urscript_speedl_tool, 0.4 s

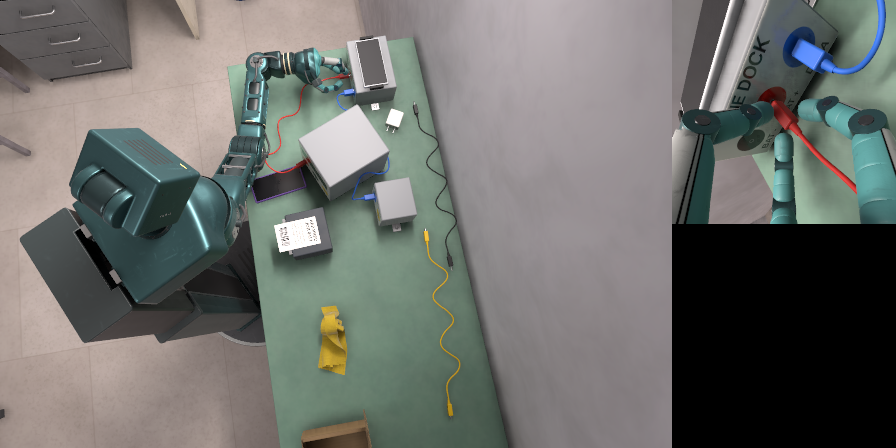R 10 1207 696, 81 58 8, -58 81 -5, 27, tips 0 -19 151, 20 12 152, -20 11 152. Base. Camera 1253, 0 98 19, 100 0 0

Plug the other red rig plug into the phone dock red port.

speedl(in_tool([-0.003, 0.018, -0.017, 0.10, 0.04, 0.02]), a=5)
rq_move(211)
set_thumb([0.000, -0.003, 0.001])
set_index([0.000, 0.000, 0.000])
set_middle([0.000, 0.000, 0.000])
set_base([0.000, 0.000, 0.000])
